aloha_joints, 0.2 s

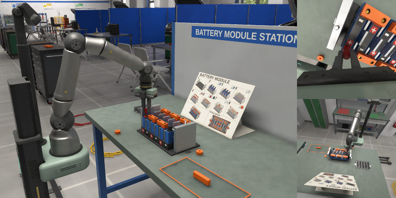R joints 27 9 13 110 -3 61 -43, 455 -116 139, 0 0 -100, 49 -87 0, 18. Torso joints 446. Base. Camera -237 -1271 634, 50 81 -31, 85 -53 -2
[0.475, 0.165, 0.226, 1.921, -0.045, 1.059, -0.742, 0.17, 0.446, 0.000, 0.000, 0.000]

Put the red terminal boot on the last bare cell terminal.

[0.473, 0.171, 0.226, 1.930, -0.047, 1.045, -0.741, 0.00, 0.446, 0.000, 0.000, 0.000]
